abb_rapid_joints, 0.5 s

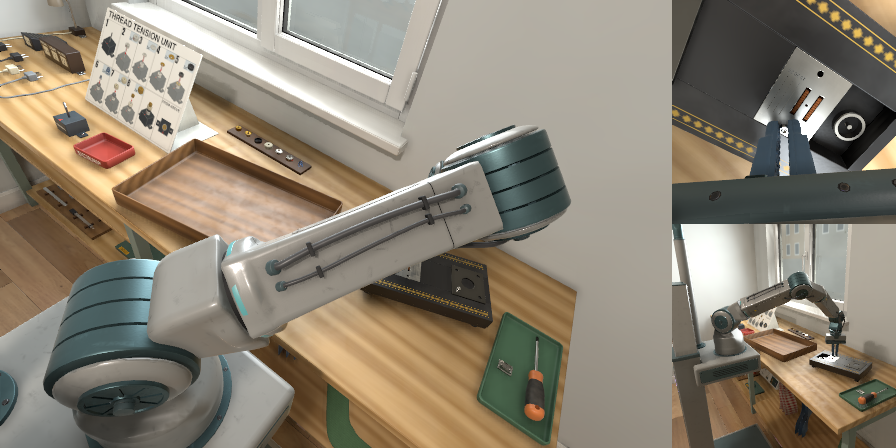R joints 41 63 44 87 -52 52 -37, 625 -137 66, 0 0 -100, -84 54 0, 7. Torso joints 533. Base. Camera 3 -196 662, 66 29 -69, 55 -81 18
MoveAbsJ [41.3,62.6,44.3,86.9,-51.6,52.4,-36.5], vmax, fine, tool0;
g_MoveTo 7.5;
Set_torso [532.9];
Set_base [0.0,0.0,0.0];

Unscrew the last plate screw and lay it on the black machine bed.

MoveAbsJ [46.1,67.3,53.6,87.2,-61.1,58.0,-92.8], vmax, fine, tool0;
g_MoveTo 0.0;
